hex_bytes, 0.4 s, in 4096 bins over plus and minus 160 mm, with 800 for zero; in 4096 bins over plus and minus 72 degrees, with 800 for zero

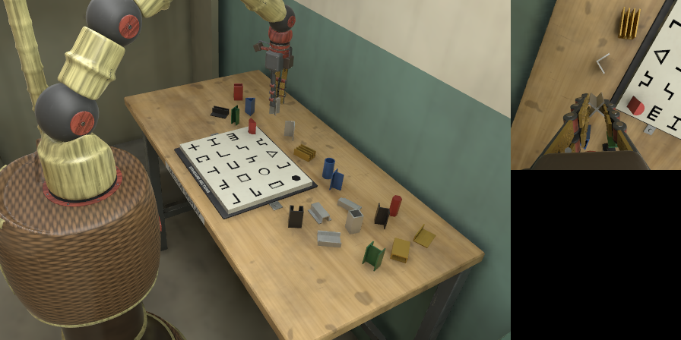R 103 759 1386, 0 100 0, -53 0 -85, 24. Base. Camera 876, 3 61 79, 100 -4 0

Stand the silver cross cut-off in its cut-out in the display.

611C226ED80880277FFF9800800800
